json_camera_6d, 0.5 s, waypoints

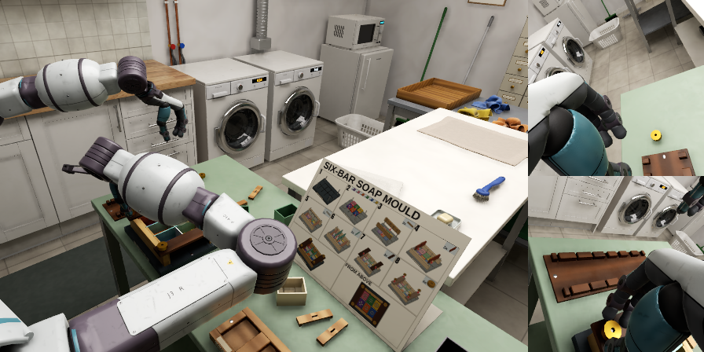R -394 90 1038, -5 85 52, 11 -51 85, 20, tips 17 35 153, 36 74 155, 8 76 154. L -318 -146 1218, -4 86 50, -51 41 -75, 31, tips 21 -32 153, 34 -83 155, 9 -83 154. Base. Camera 728, 4 -86 -52
{"right": {"position": [-0.394, 0.090, 1.038], "rotation": [-0.992, -0.101, 0.071, 0.113, -0.509, 0.853], "gripper": 0.020, "thumb": [0.017, 0.035, 0.153], "index": [0.036, 0.074, 0.155], "middle": [0.008, 0.076, 0.154]}, "left": {"position": [-0.318, -0.146, 1.218], "rotation": [0.858, 0.290, -0.425, -0.512, 0.414, -0.752], "gripper": 0.031, "thumb": [0.021, -0.032, 0.153], "index": [0.034, -0.083, 0.155], "middle": [0.009, -0.083, 0.154]}, "base": [0.000, 0.000, 0.000]}

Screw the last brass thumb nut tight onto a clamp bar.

{"right": {"position": [-0.314, 0.090, 0.990], "rotation": [-0.992, -0.102, 0.072, 0.114, -0.509, 0.853], "gripper": 0.031, "thumb": [0.021, 0.032, 0.154], "index": [0.034, 0.083, 0.154], "middle": [0.009, 0.083, 0.154]}, "left": {"position": [-0.268, -0.077, 1.317], "rotation": [0.999, 0.047, 0.004, -0.020, 0.516, -0.857], "gripper": 0.031, "thumb": [0.021, -0.032, 0.153], "index": [0.034, -0.083, 0.155], "middle": [0.009, -0.083, 0.154]}, "base": [0.000, 0.000, 0.000]}
